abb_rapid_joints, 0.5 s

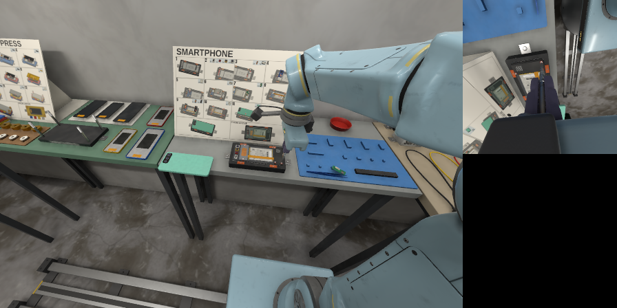R joints -4 -2 12 111 -25 85 79, 387 94 98, 0 -1 -100, -100 -5 0, 7. Torso joints 258. Base. Head 8 46. Camera 19 196 427, 69 10 -72, 14 -99 0
MoveAbsJ [-3.9,-2.4,12.0,110.8,-24.8,85.0,78.6], vmax, fine, tool0;
g_MoveTo 7.0;
Set_torso [258.1];
Set_base [0.0,0.0,0.0];
Set_head [8.1,46.0];

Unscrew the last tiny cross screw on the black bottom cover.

MoveAbsJ [-5.8,-2.4,10.6,111.6,-24.4,83.9,22.9], vmax, fine, tool0;
g_MoveTo 0.0;
Set_base [0.0,-0.1,0.0];
